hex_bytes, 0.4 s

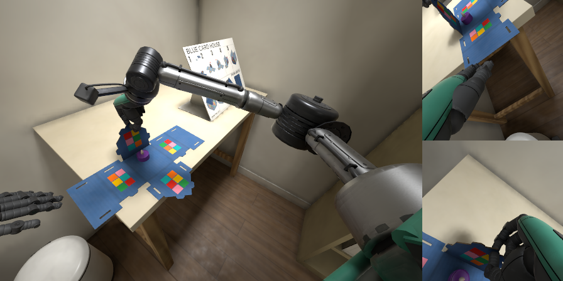R -205 295 360, -1 100 0, -76 -1 65, 0, tips 18 43 103, 19 57 105, 6 45 63, -10 43 56, -22 42 51. L -385 387 87, -6 99 -8, -53 -10 -84, 30, tips 56 -104 75, 27 -144 97, 4 -153 102, -18 -145 97, -40 -122 86. Base. Camera 1230, 6 66 75, 100 -8 0

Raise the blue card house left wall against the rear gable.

800800800800800800FFF8008008008008008008008008008008008008008008008156529ED90E801822B0D800800800800800800800800800800800800800800800800800800
